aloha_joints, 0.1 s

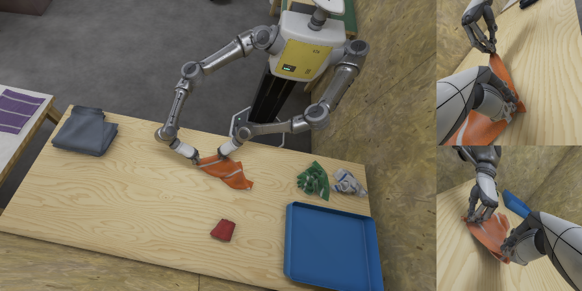R joints 42 61 -40 56 131 -73 -89, 651 -450 77, 10 33 -94, 28 90 34, 0, tips 18 49 132, 26 55 136, 7 60 135, -12 51 132. L joints 83 -4 -109 69 43 -34 76, 564 -303 18, 0 0 -100, -64 76 0, 0, tips 18 -45 133, 26 -58 135, 5 -57 135, -11 -53 131. Torso joints 771. Base. Camera 1046 -332 1150, -43 -1 -90, -18 98 8
[1.445, -0.067, -1.909, 1.208, 0.742, -0.598, 1.332, 0.00, 0.018, -0.045, 0.133, 0.026, -0.058, 0.135, 0.005, -0.057, 0.135, -0.011, -0.053, 0.131, 0.732, 1.060, -0.692, 0.973, 2.290, -1.280, -1.550, 0.00, 0.018, 0.049, 0.132, 0.026, 0.055, 0.136, 0.007, 0.060, 0.135, -0.012, 0.051, 0.132, 0.771, 0.000, 0.000, 0.000]

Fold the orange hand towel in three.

[1.417, -0.034, -1.869, 1.242, 0.696, -0.611, 1.307, 0.00, 0.024, -0.086, 0.109, 0.020, -0.034, 0.123, 0.005, -0.043, 0.128, -0.011, -0.052, 0.131, 0.728, 1.067, -0.692, 0.988, 2.292, -1.273, -1.544, 0.00, 0.023, 0.086, 0.109, 0.019, 0.030, 0.122, 0.006, 0.046, 0.128, -0.012, 0.052, 0.132, 0.772, 0.000, 0.000, 0.000]
